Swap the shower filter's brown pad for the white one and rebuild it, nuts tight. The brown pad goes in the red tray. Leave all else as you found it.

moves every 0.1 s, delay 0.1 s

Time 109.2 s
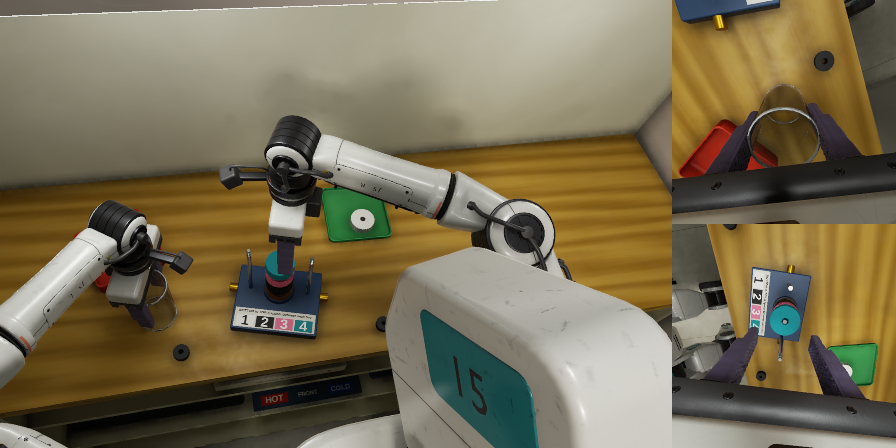C558 R498697359500600499508501600069e568637334 L441731346500600500493500400069e415649276

R497500501501500500497
hold
hold
R500508500 L500501500500500500517
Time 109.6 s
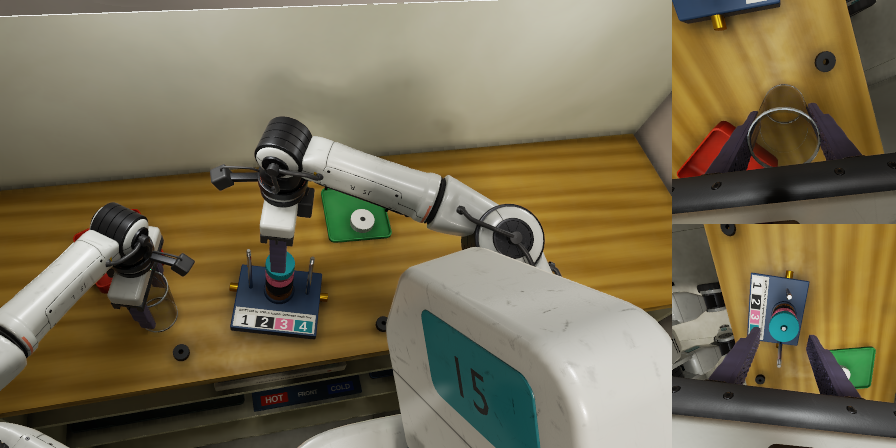C558 R497697359500600500508500600066e567637334 L441731346500600500492500400069e415649276

R500518500
R500528500
R500534500
R500537500
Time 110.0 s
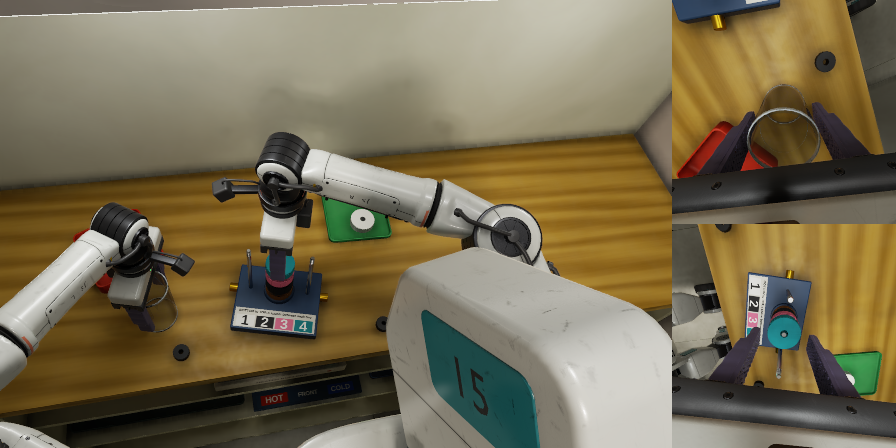C558 R497708359500600500508500600066e568642336 L441732346500600500492500400086e415649276

R500538500500500501500 L500498500
R500537500 L500492500
R500533500 L500483500
R500525500 L500473500
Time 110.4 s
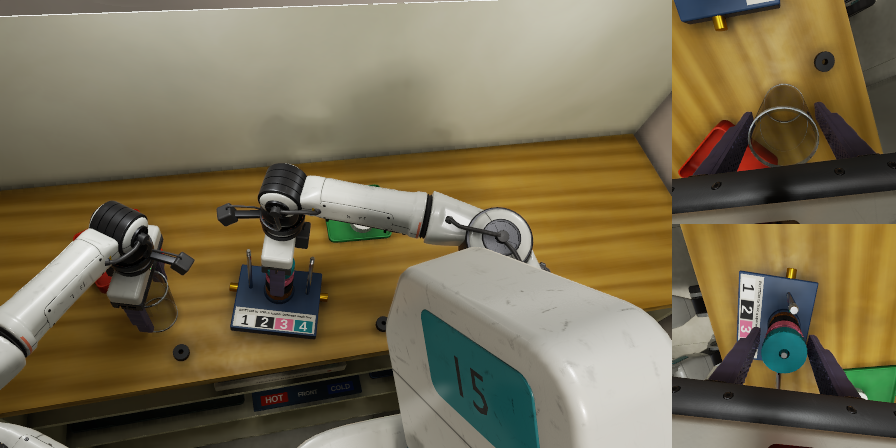C558 R497724359500600500508500600066e569649339 L441728346500600500492500400086e415648276

R500517500500500500496 L500466500e503486497
R500509500 L500463500
L500465500
R500500500500500500496 L500473500
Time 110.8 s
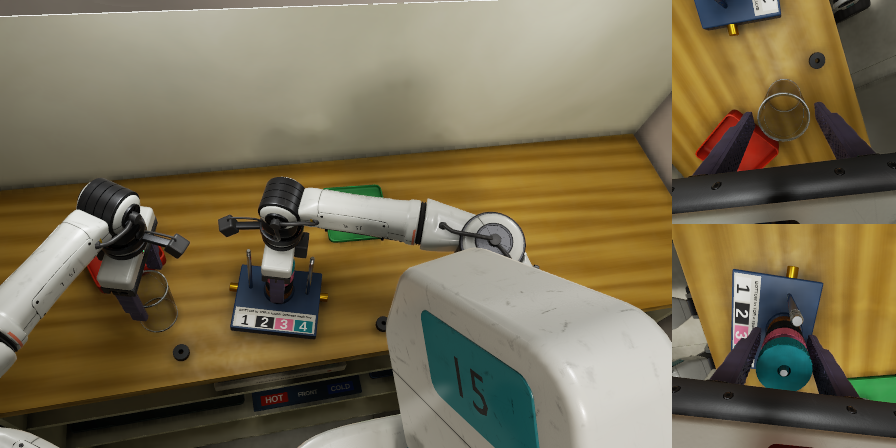C558 R497729359500600500508500600062e569652339 L441713346500600501493501400086e416642274

R500500500500500500496 L500482500
R500500500500500500496 L500490500
R500500500500500500496
R500499500500500500496
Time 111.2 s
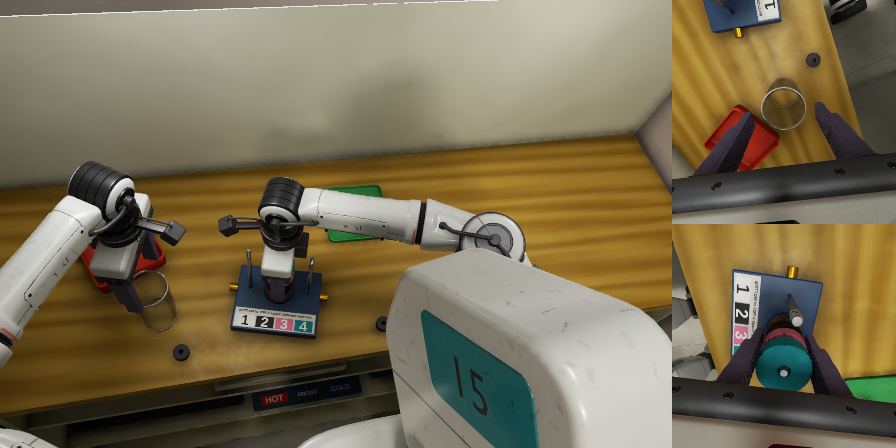C558 R497729359500600500508500600054e569652339 L441708345500600500492500400086e417641274

R500499500500500500496
R500500500500500500496
hold
R500500500500500500496
hold
R500499500
R500490500
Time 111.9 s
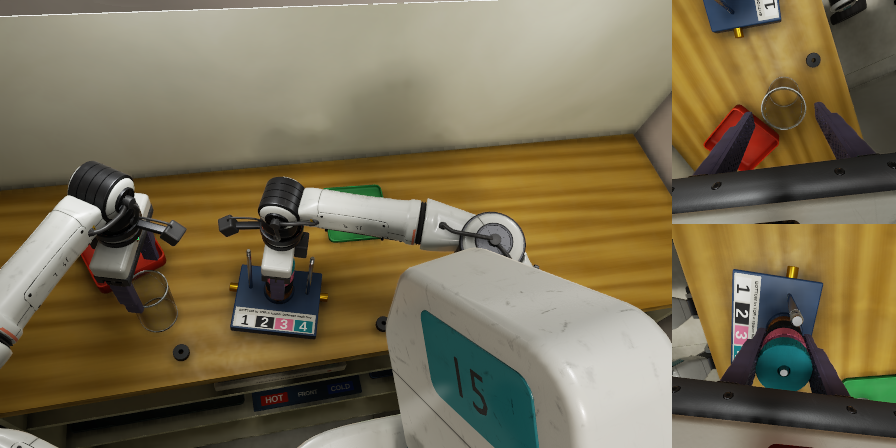C558 R497729359500600500508500600051e569652339 L441708346500600500492500400086e417641274

R500479500
R500467500
R500458500
R500454500
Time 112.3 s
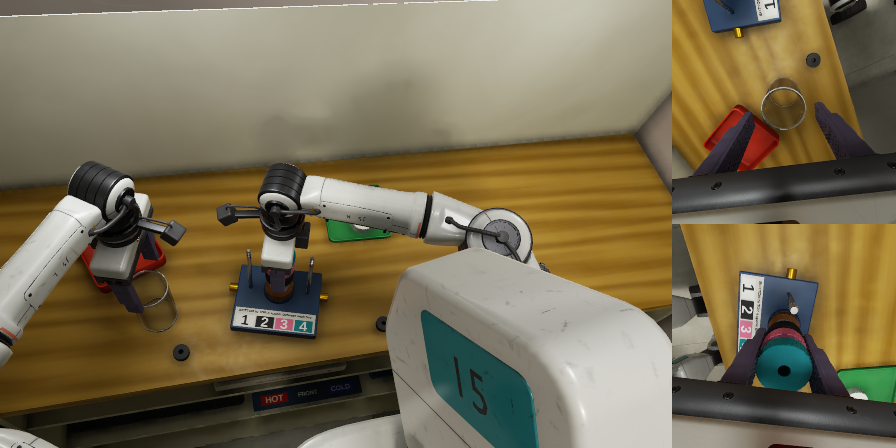C558 R497715359500600500508500600051e569646338 L441708346500600500492500400086e417641274

R501455500
R506461501e503479493
R514469501
R527481502
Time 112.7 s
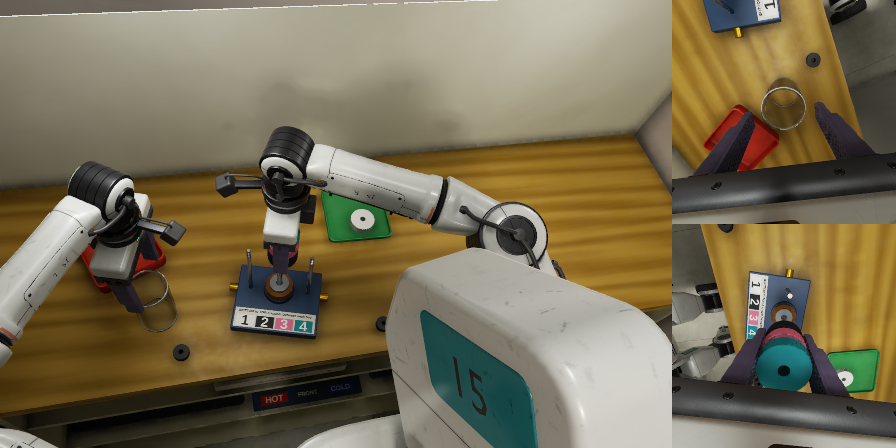C558 R500698359500600500508500600051e571637336 L441708345500600500492500400086e417641274

R539491503
R548497504
R552499504 L500498500
R554500504 L501490500
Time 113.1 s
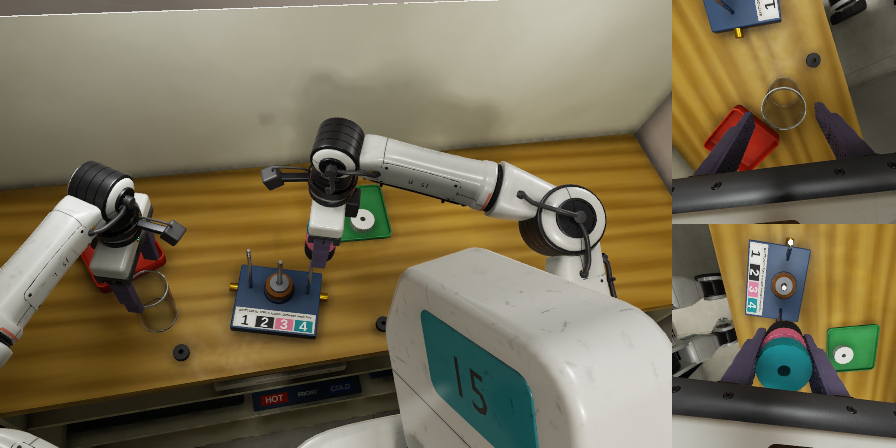C558 R519696360499600501508500600051e592633341 L441707346500600500492500400086e417641274

R554502504 L503481501
R552510504e550502502 L511476503
R548519504e546506500 L521477506500500500496
R540531504e538513501 L534486509
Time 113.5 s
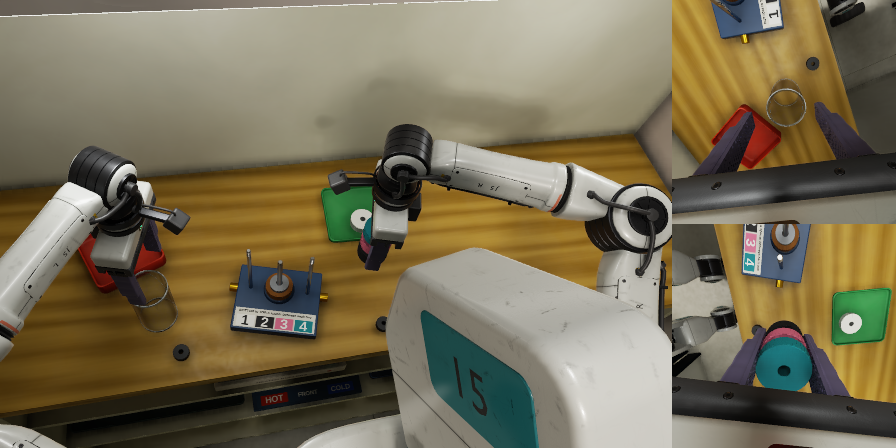C558 R542700362499600500508500600051e614634341 L446698347500600500492501400086e419637276

R532541503e529518502 L545494512
R524547502 L552499514
R517550501 L554500514500500500496e525486529
R511551501 L554501514
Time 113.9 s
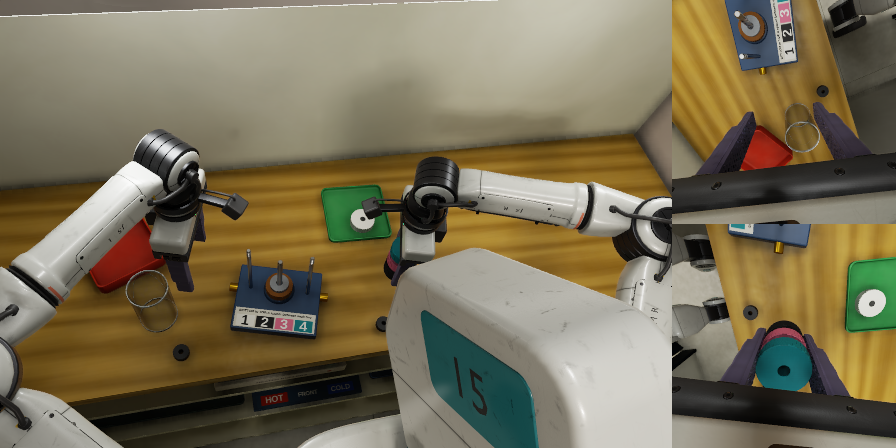C558 R553720362500600500508500600051e624643343 L467697352499600500493500400078e429631288

R508549501 L554500515500500499496
R504541500 L552500514
R501532500 L548500513500500499496
R500522500 L538500510
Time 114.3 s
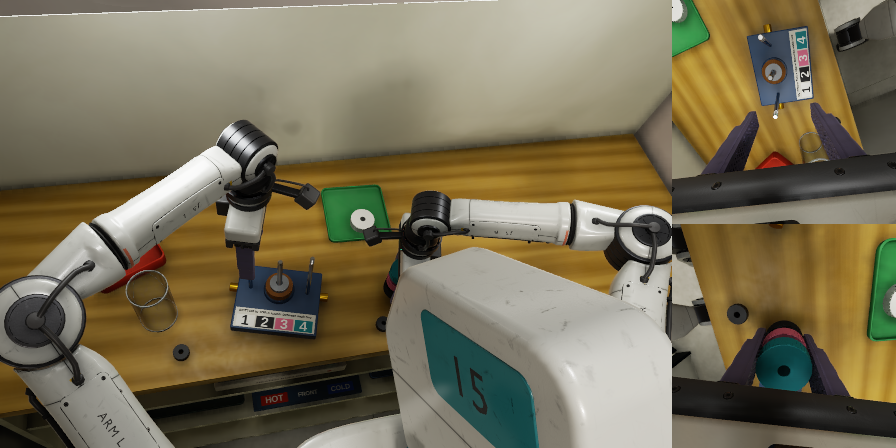C558 R555739362500600500508500600051e625652345 L490697357500600500493500400070e442628300

R499514500 L525500507501500500496
R499506500 L512500503
hold
L500500500
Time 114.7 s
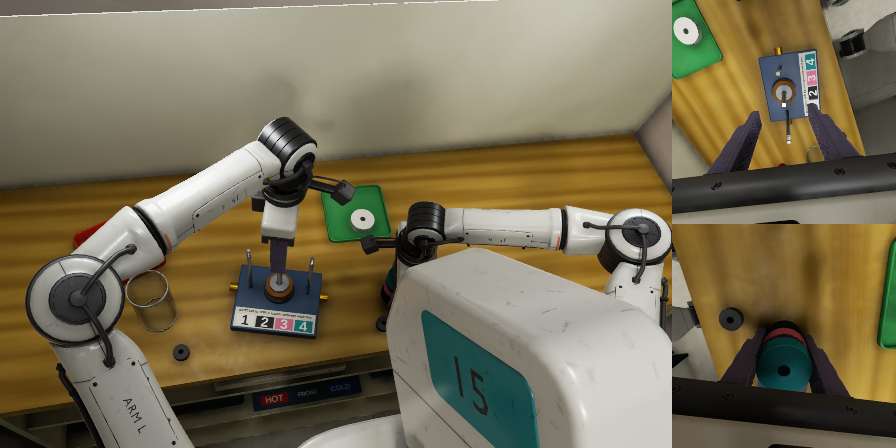C558 R555743362500600500508500600051e625654345 L497697359500600500493500400066e447627303

hold
R500500500500500500514 L500502500
L500510500
L499521500
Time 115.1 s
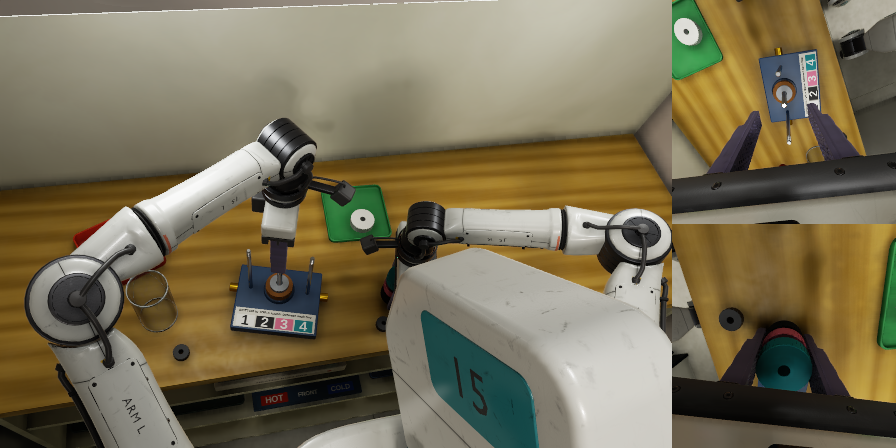C558 R555743362500600500508500600051e625654345 L497699359500600500493500400066e447628303

L499532500
L500540500
L500544500e498515507
R501499500 L500544500e499515508
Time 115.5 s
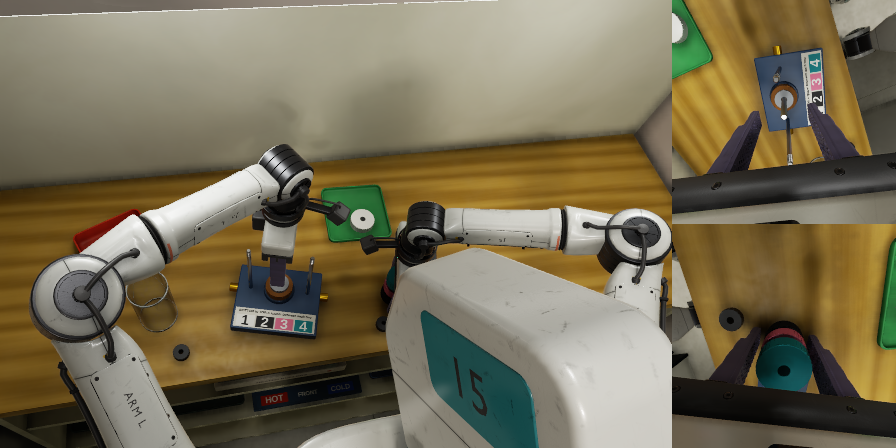C558 R555743362500600500508500600065e625654345 L497715359500600500493500400066e446634306

R501492500 L500543500e500516508
R500484500 L500540500500500499500
R500474500e503484496 L500531500
R500466500 L500521500500500500497
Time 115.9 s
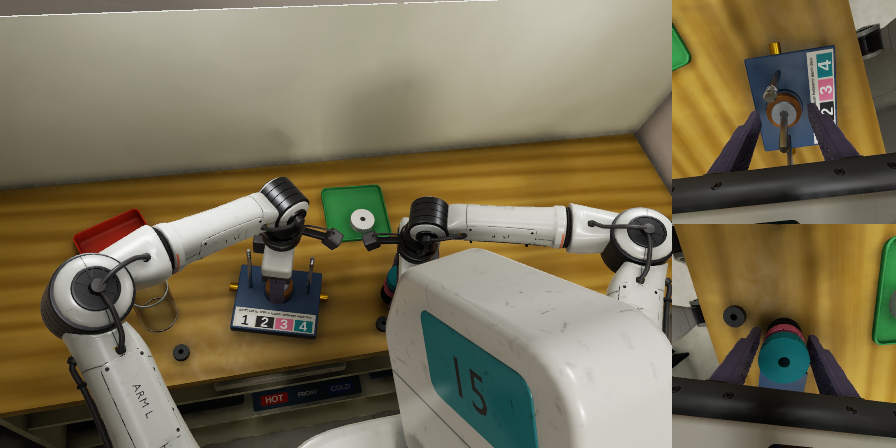C558 R555736363500600500508500600065e626650344 L497732359500600500493500400066e446641309

R500463499 L500511499
R500465499 L500503500
R500472500
R500481500 L500499500500500500497
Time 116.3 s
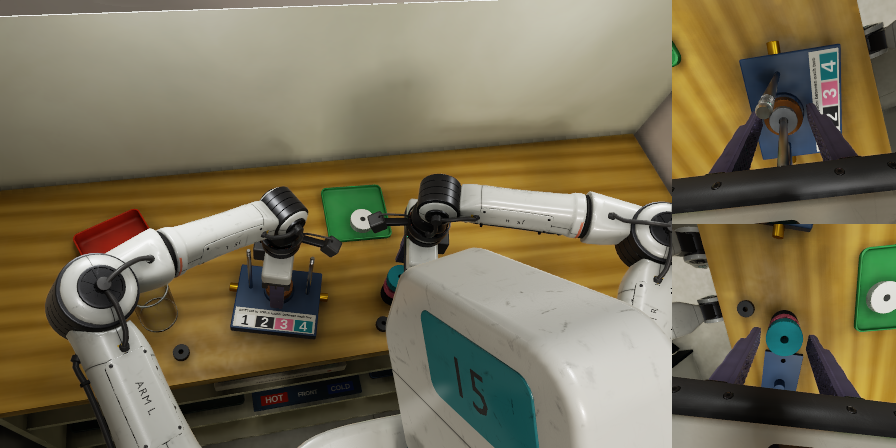C558 R555721362500600500507500600065e627643342 L497735359500600500493500400063e446642310

R500491501
L500500500500500500497
hold
L500500500500500500497
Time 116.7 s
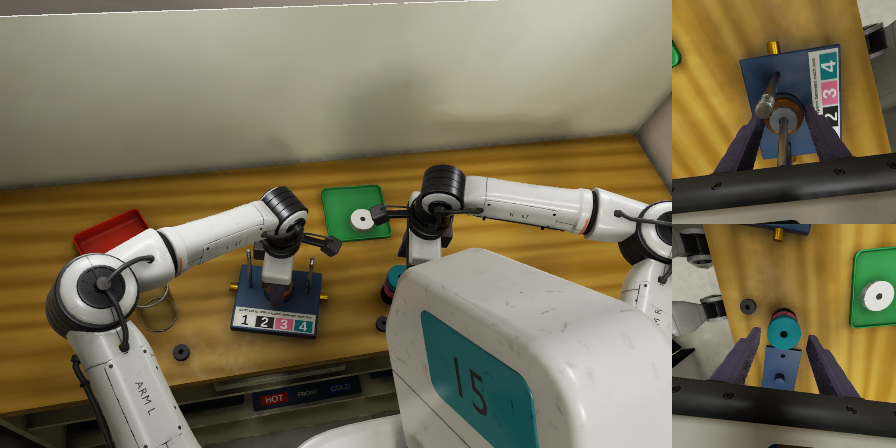C558 R555719362500600500508500600065e627642342 L497735359500600500493500400057e446642310

hold
L500500500500500500497
hold
L500500501500500500497
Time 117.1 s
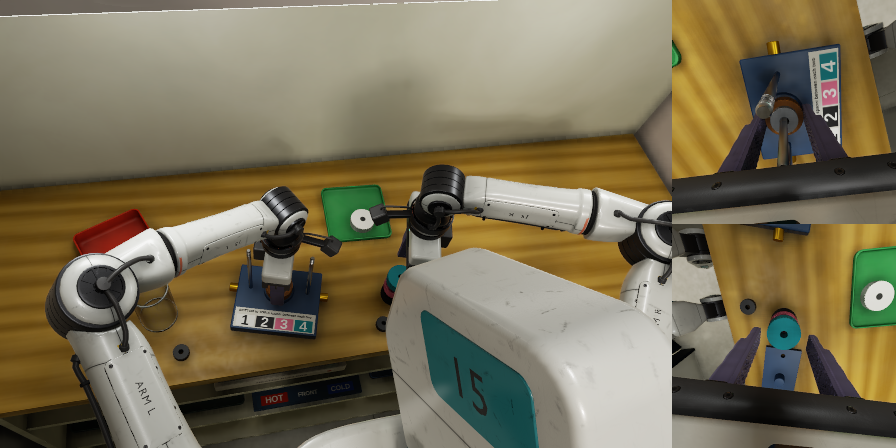C558 R555719362500600500508500600065e627642342 L497735359500600500493500400051e446642310

hold
L500498500
L500489499
L500478500
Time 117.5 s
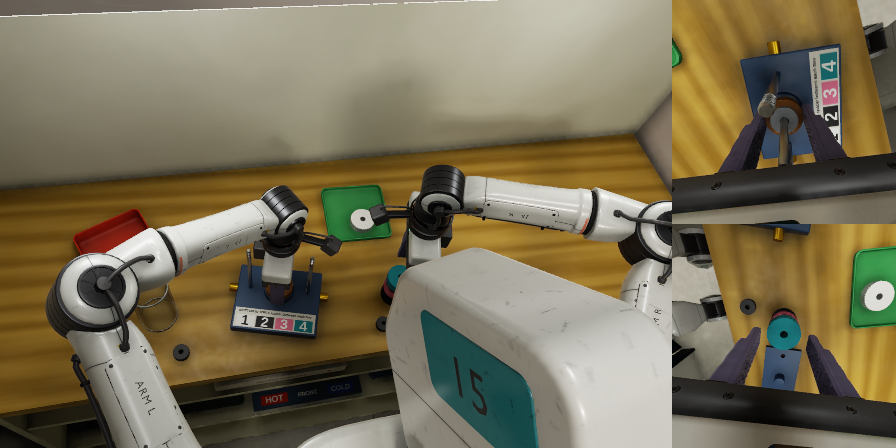C558 R555719362500600500508500600065e627642342 L497733359500600500493500400051e446641310

L500466500
L500457500
L500453500
L500452500
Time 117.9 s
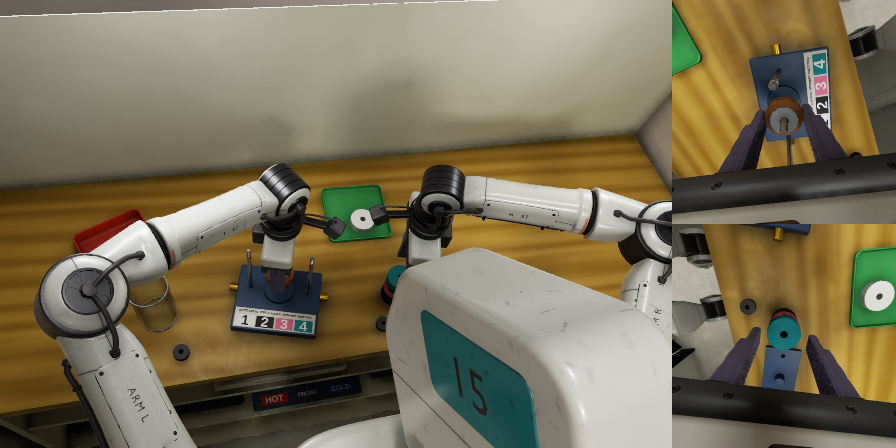C558 R555719362500600500508500600065e627642342 L497716359500600500493500400051e445634306

L498454500
R500498500 L494458501
R500492500 L484470503
R499485503500501500500 L472482504
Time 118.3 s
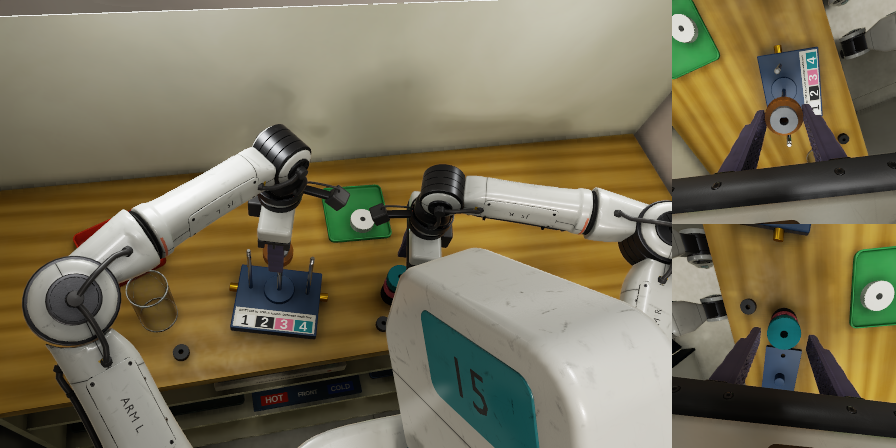C558 R555718362500600500508500600065e627642342 L494698360500600500493500400051e445629302

R496486510500504500500 L459492506
R492491517500507500497 L449498508
R488496527500511500500 L445501508e482506487
R485499535500515500500 L444501508
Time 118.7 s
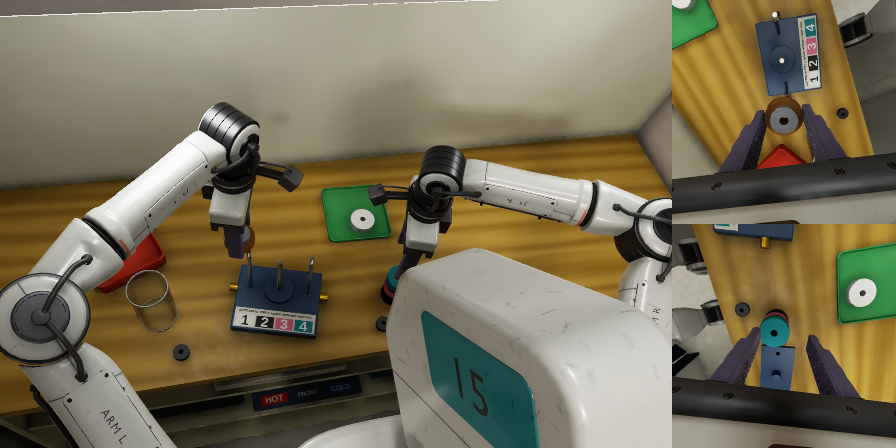C558 R552713370500600500518500598062e622641343 L473696363501600500493500400051e437631297

R484501539500516500500 L444500509500501500500
R483501541501517500500 L445502509
R483501541501517500500 L445507508
R484502540501517500500 L447513508
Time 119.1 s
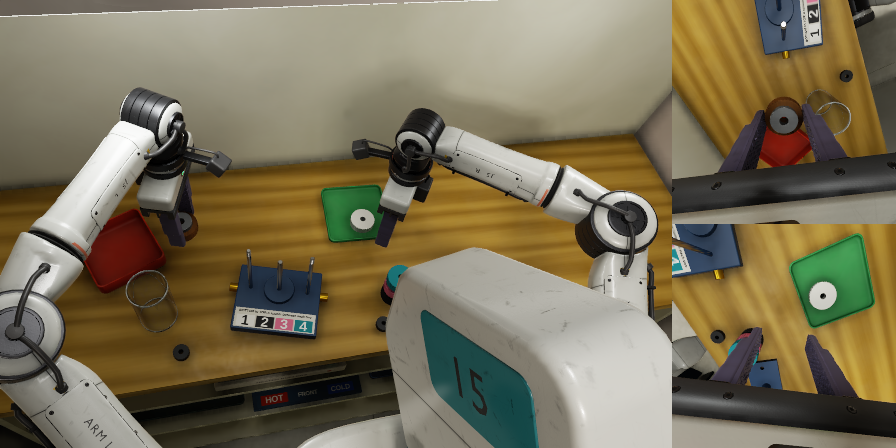C558 R545713387500600499542501591062e607644346 L449697367501600499492500400051e432635295

R486508535501517500500 L449520507
R488514530502518500500 L453528507
R490521524502518500500 L457534507501501501500
R493527518501517500500 L461538506
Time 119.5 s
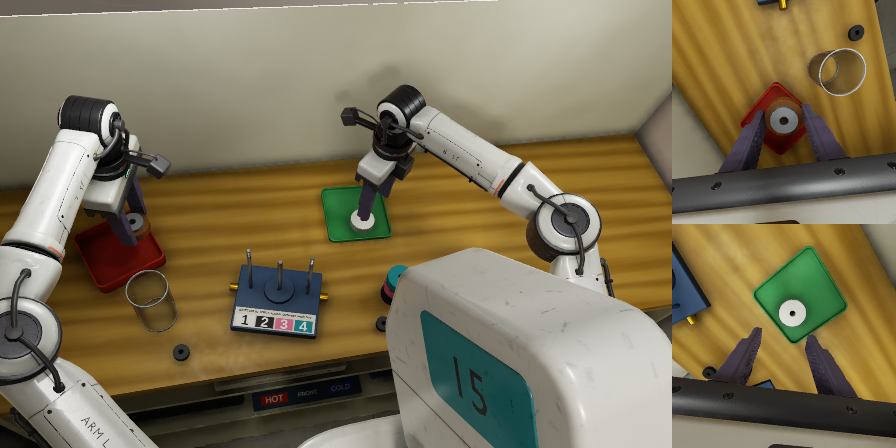C558 R540719401500600499565500576062e593651347 L429709371501600500491500400051e429643296

R496531511501516500500 L470541505
R498532505501514500500 L479541504500500501500
R499527502501511500500 L489533502
R500519501501508500500 L496524501
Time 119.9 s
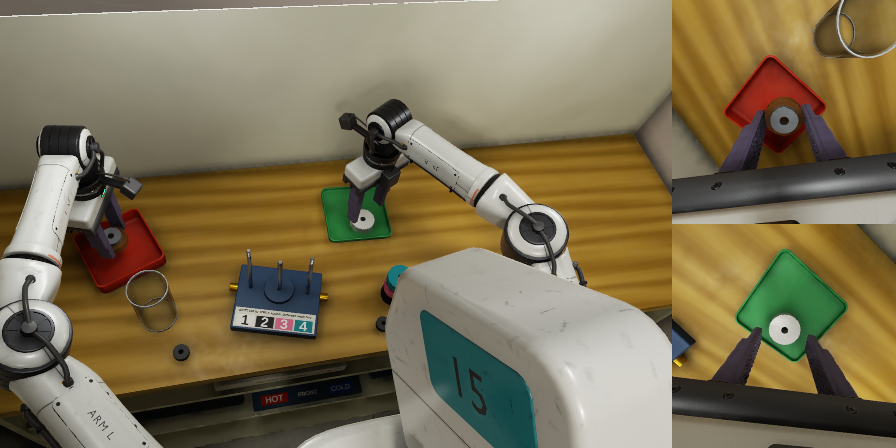C558 R539732404500600500579500561062e589658347 L419726373501600499491499400051e429652299

R500509500 L499512500
R500503500
hold
L500500500
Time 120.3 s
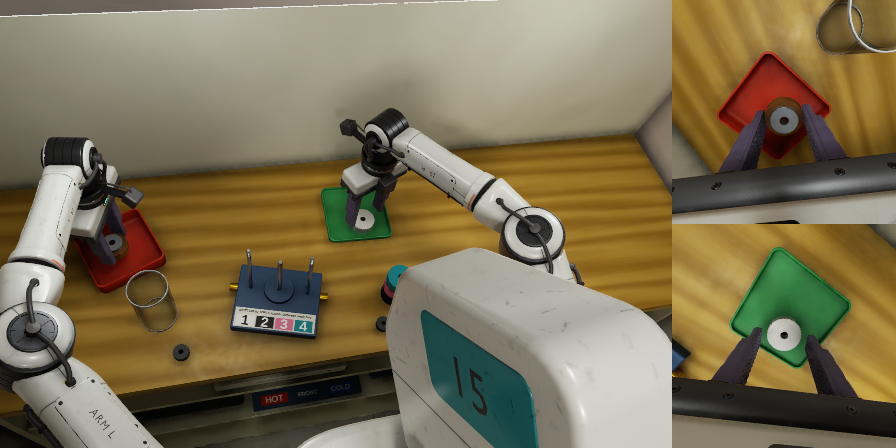C558 R539734404500600501581500558062e589659347 L418729373500600500491500400051e428654299

L500502500
L501508500
L501515500
L501521500e501505502
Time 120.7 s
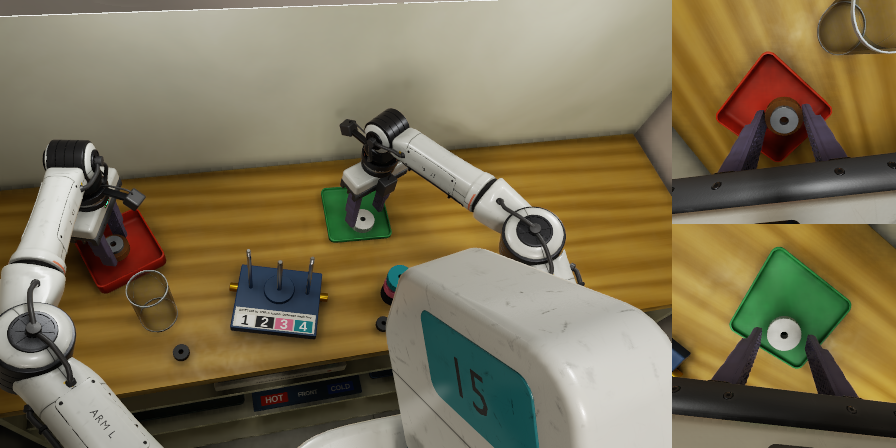C558 R539734404500600501581500558062e589659347 L419731373500600500491500400051e428654299

L500524501
L500521500
L500515500
L500507500
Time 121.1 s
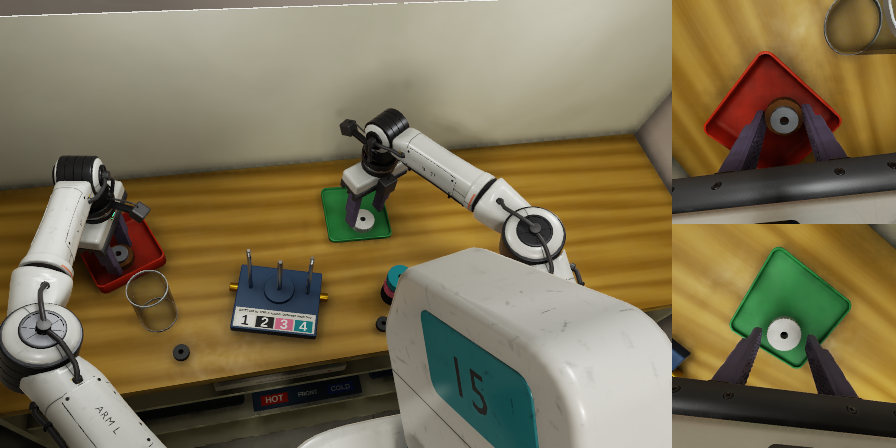C558 R539734404500600500581500558062e589659347 L419741373500600500491500400051e429658300

hold
hold
L500501500500500500507
hold
hold
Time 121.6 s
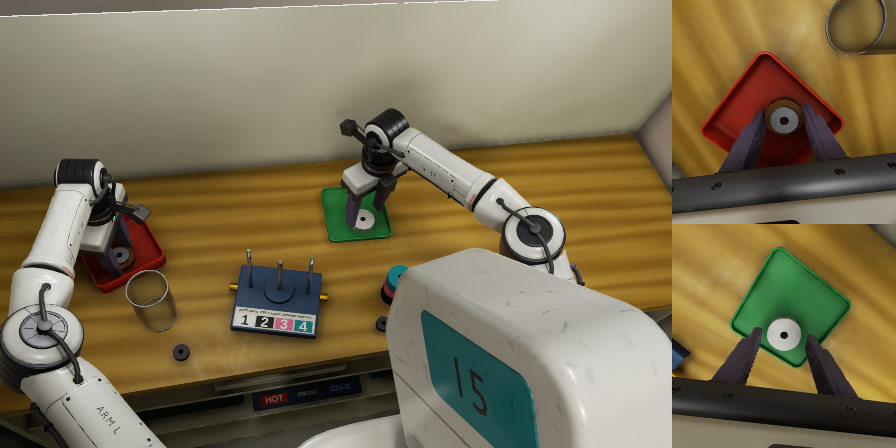C558 R539734404500600501581500558062e589659347 L419741373500600500491500400058e429659300

hold
R500504500 L500497500
R500511501 L500493500
R500515501 L499491500
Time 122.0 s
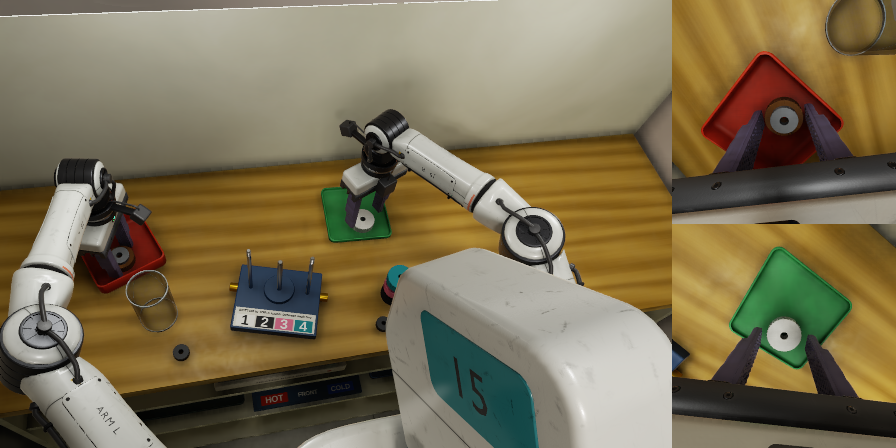C558 R539737404500600500581500558062e589661347 L419740373500600500491500400058e429658300

R500515500 L500492500
R500511500 L500494500
hold
hold
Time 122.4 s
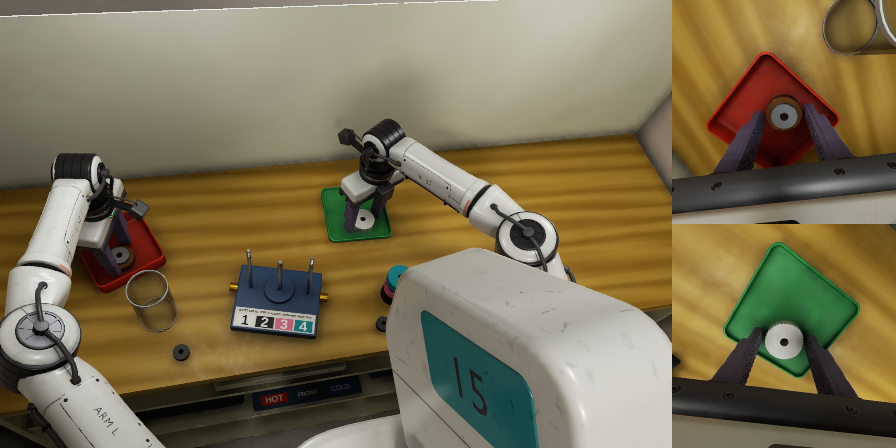C558 R539741404500600500581500558062e588663347 L419738373500600500491500400058e429657300

R500499501500500500497 L500500500500500500497
hold
hold
R500501499500500500497 L500500500500500500497
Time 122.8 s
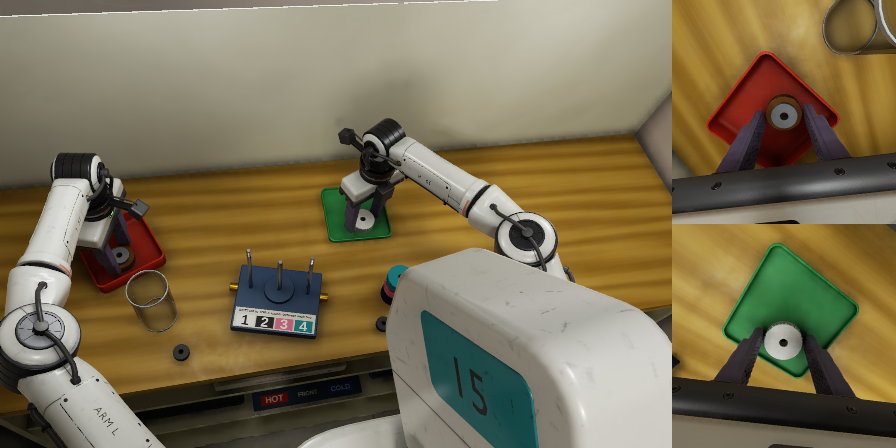C558 R539741404500600500581500558059e588663347 L419738373500600500491500400055e429657300

hold
R500500500500500500497 L500500500500500500497
hold
R500500500500500500497 L500500500500500500497
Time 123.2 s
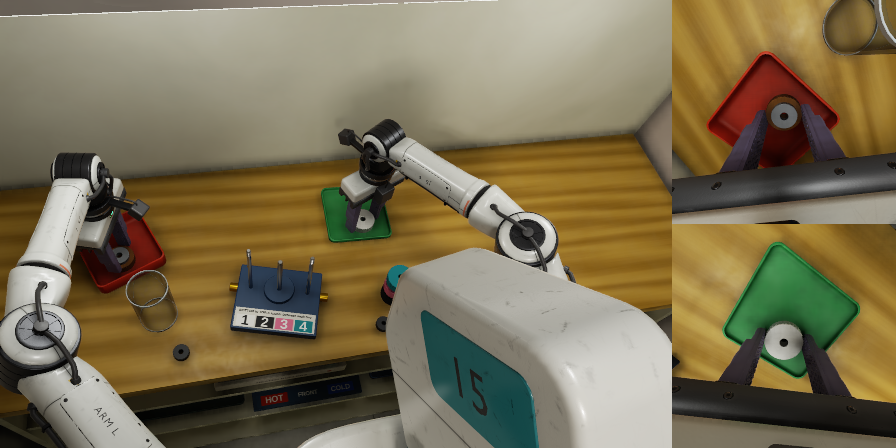C558 R539741404500600500581500558053e588663347 L419738373500600500491500400049e429657300

hold
R500500500500500500497 L500500500500500500497
hold
L500500500500500500497
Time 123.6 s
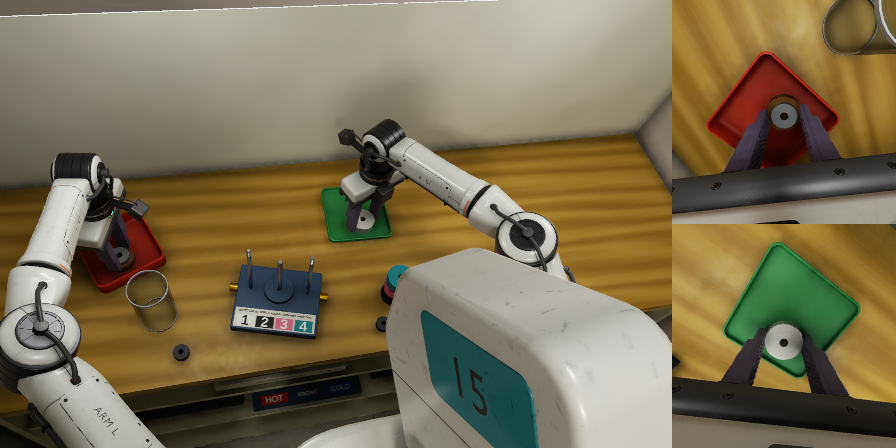C558 R539741404500600500581500558050e588663347 L419738373500600500491500400043e429657300

hold
L500500500500500500497
hold
L500500500500500500497
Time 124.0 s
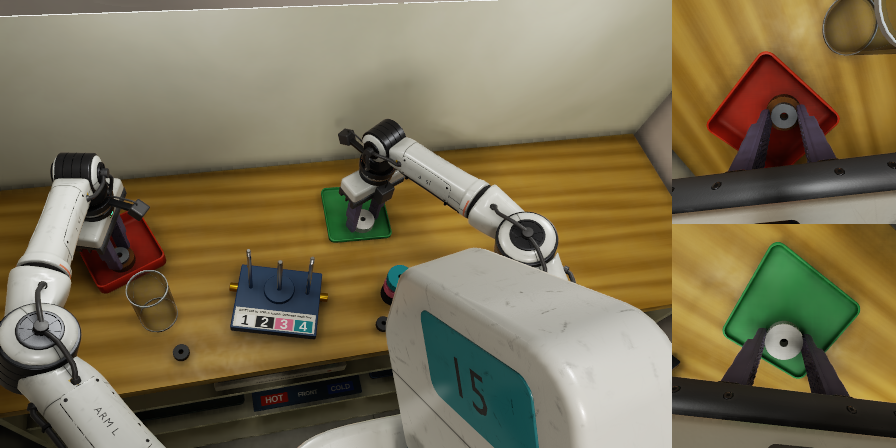C558 R539741404500600500581500558050e588663347 L419738373500600500491500400036e429657300

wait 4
R500489500
R500477500
R499463499500499500500
R497454496499497500500
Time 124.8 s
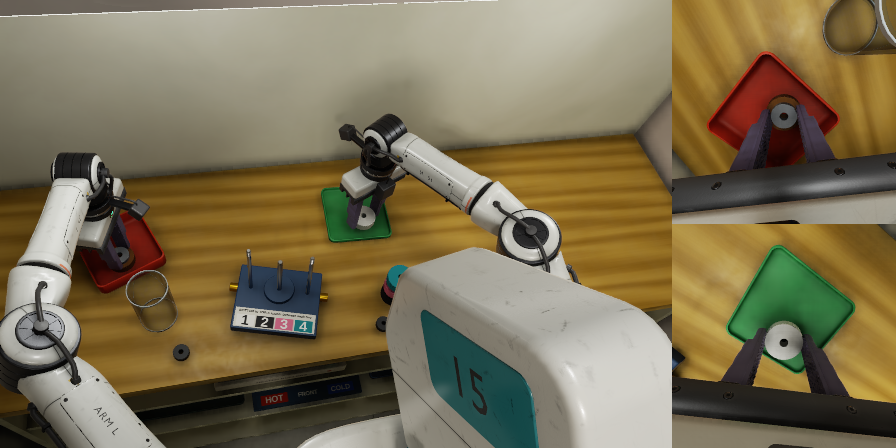C558 R539735404500600500581500558050e589658347 L419738373500600500491500400036e429657300

R493448492499492500500e496471494
R488448487500488500500
R484450482500485500500
R481454478500482500500
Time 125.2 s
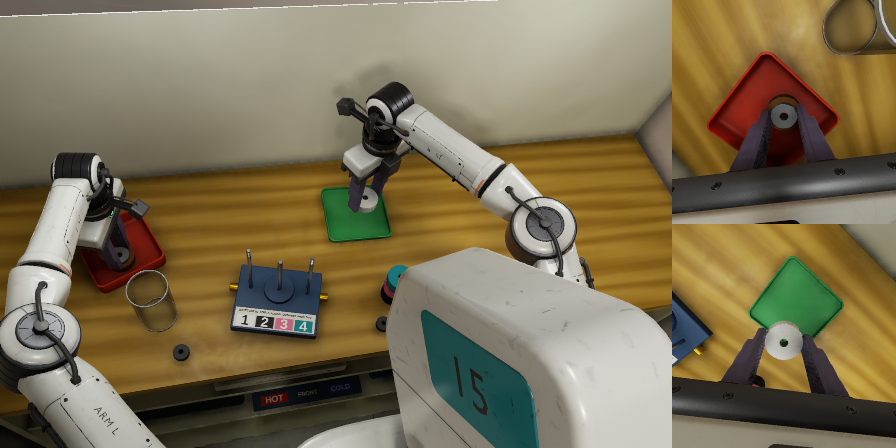C558 R535712400500600500572500569050e587646345 L419738373500600500491500400036e429657300

R477462474500481500500
R472471469499481500500
R467483464499481500500
R464492461500481500500
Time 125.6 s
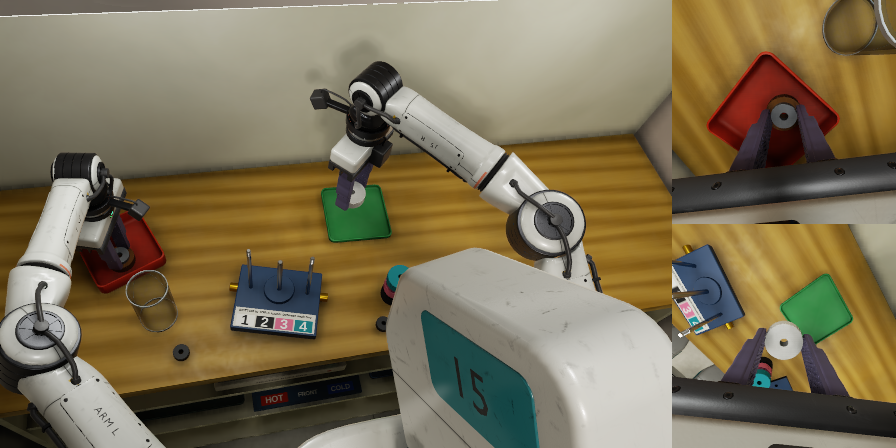C558 R524697388499600500550500587050e582639341 L419738373500600500491500400036e429657300

R463497460500482500500
R463499459500483500500
R464501460499483500500
R467501463499484500500
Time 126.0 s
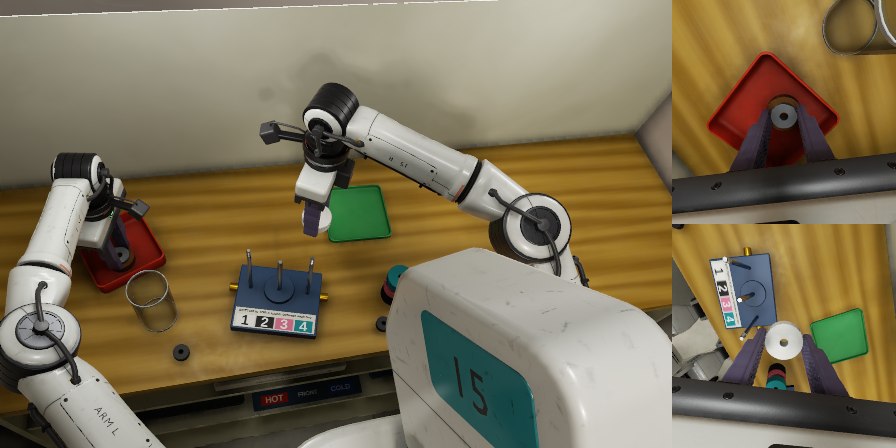C558 R507696370500600500524500597050e573637337 L419738373500600500491500400036e429657300

R474507471500488500500
R482513480500492500500
R492518490499496501500
R497520498
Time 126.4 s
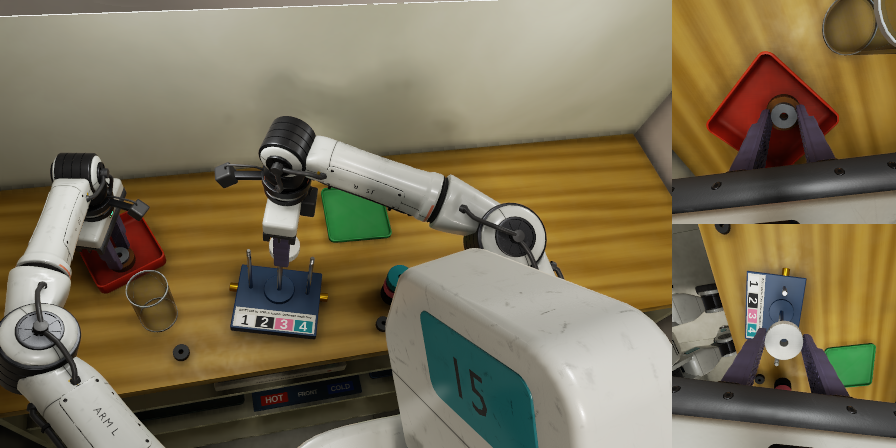C558 R497700359500600500508500600050e568639335 L419738373500600500491500400036e429657300

R500513501500500500500
hold
hold
hold
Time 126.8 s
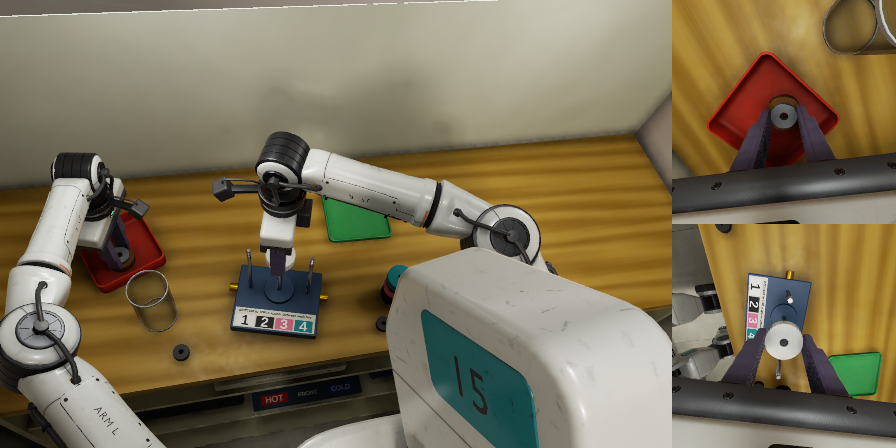C558 R497704359500600500508500600050e568641336 L419738373500600500491500400036e429657300

R501505500
R501510500
R500512500
R500513500
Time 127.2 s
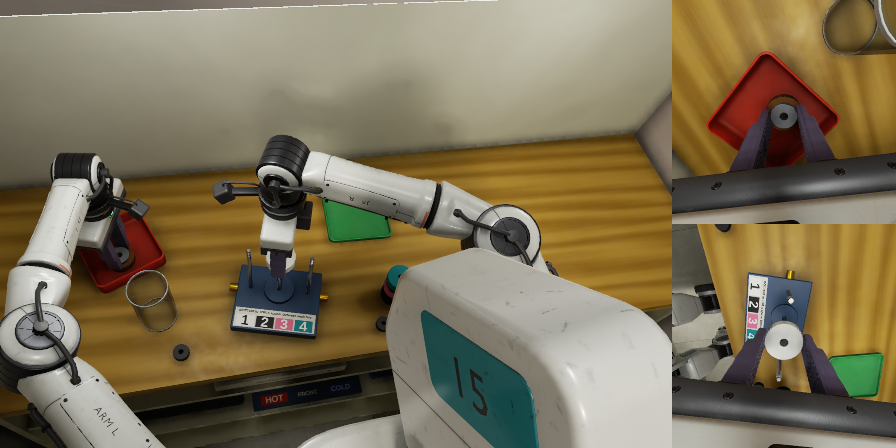C558 R497707359500600500508500600050e568642337 L419738373500600500491500400036e429657300

R500518500
R500523500
R500528500
R500531500
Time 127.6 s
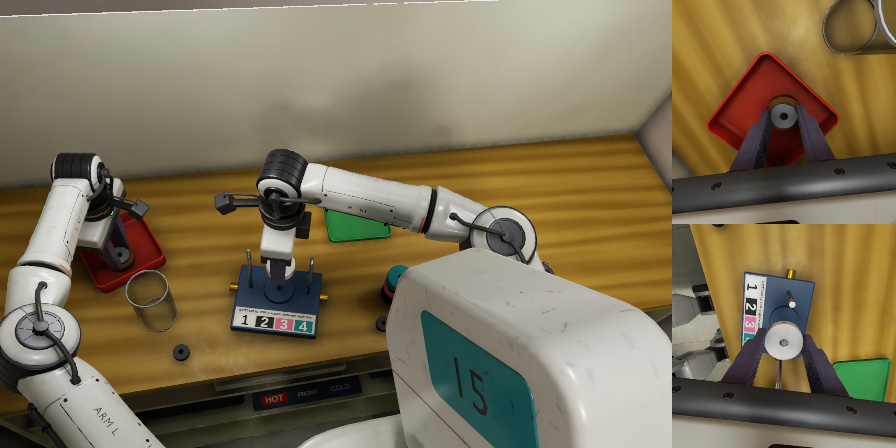C558 R497715359500600500508500600050e569647338 L419738373500600500491500400036e429657300

R500532500e500512503
R500531500
R500524500
R500518500
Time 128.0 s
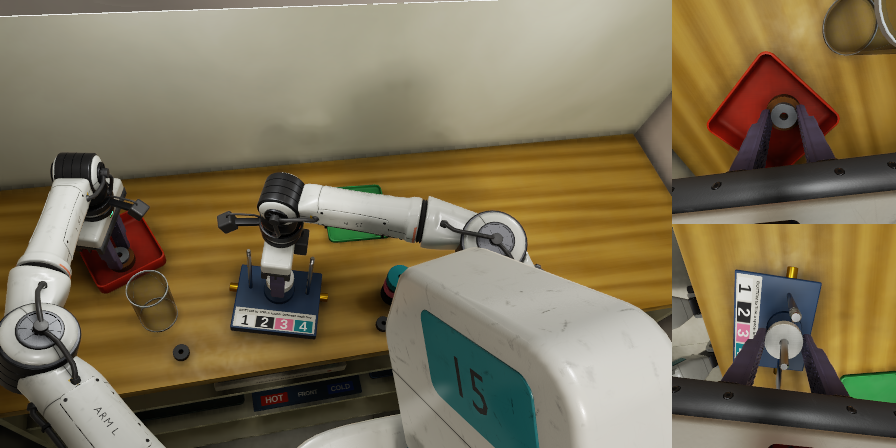C558 R497729359500600500508500600050e568652339 L419738373500600500491500400036e429657300

R500513500
R500511500
hold
hold
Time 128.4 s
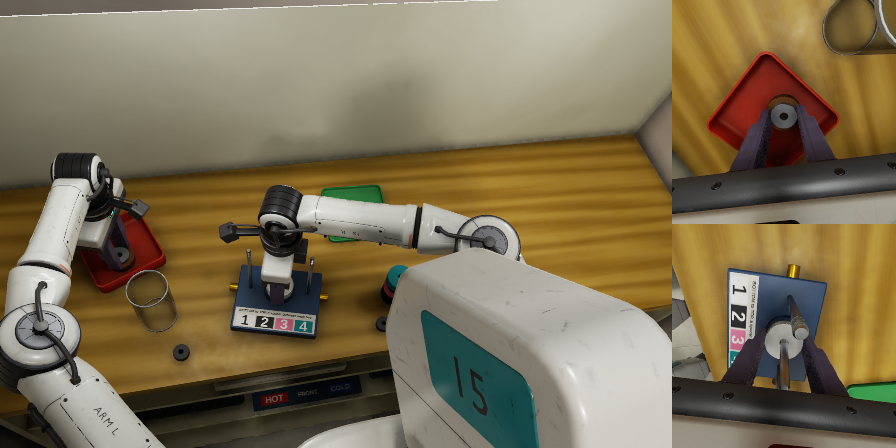C558 R497735359500600500508500600050e568655340 L419738373500600500491500400036e429657300

R500500500
hold
R500500500500500500512
hold
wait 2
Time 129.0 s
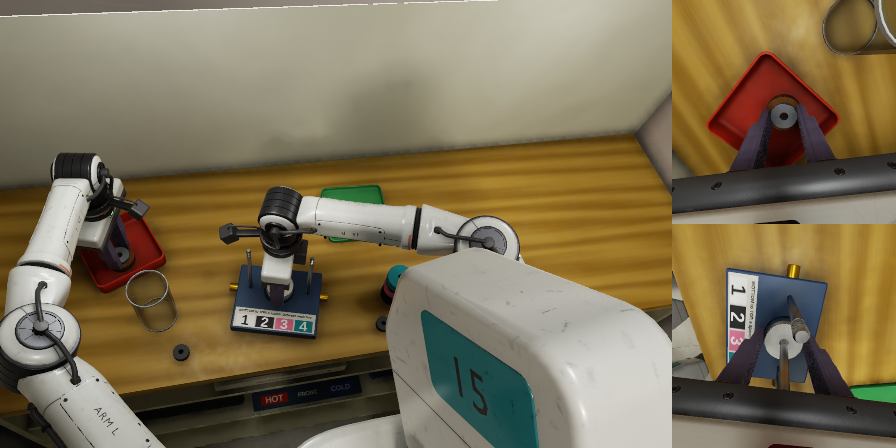C558 R497735359500600500508500600062e568655340 L419738373500600500491500400036e429657300

R500498500
R500490500
R500480500 L500498500
R500468500 L500489500
